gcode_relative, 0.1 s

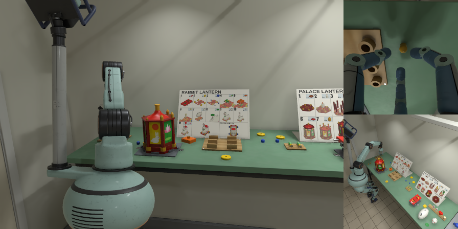R 543 301 853, 0 -1 -100, 89 -46 0, 38, tips 0 -27 147, 23 13 147, -23 14 147. Base. Camera -951 -478 1274, 94 25 -21, 25 -97 -4

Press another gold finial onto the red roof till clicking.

G91 G1 X0.9 Y1.7 Z-1.0 A0.0 B0.0 C0.0 S38.7
